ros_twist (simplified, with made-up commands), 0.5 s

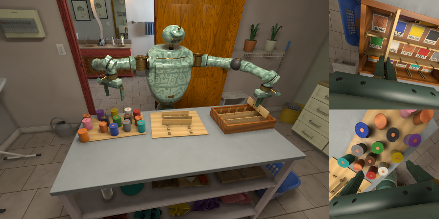R 371 -451 1032, -1 0 -100, -65 -76 1, 110. L 560 519 953, -6 0 -100, -6 -100 0, 4. Base. Camera 1301 -377 1492, -82 23 -53, 25 97 2

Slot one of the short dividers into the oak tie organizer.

right_twist: {linear: {x: 0.000, y: 0.000, z: 0.000}, angular: {x: 0.00, y: 0.00, z: 0.00}}
right_gripper: {position: 0.110}
left_twist: {linear: {x: 0.001, y: 0.001, z: -0.007}, angular: {x: 0.01, y: 0.01, z: 0.00}}
left_gripper: {position: 0.000}
cmd_vel: {linear: {x: 0.000, y: 0.000}, angular: {z: 0.000}}
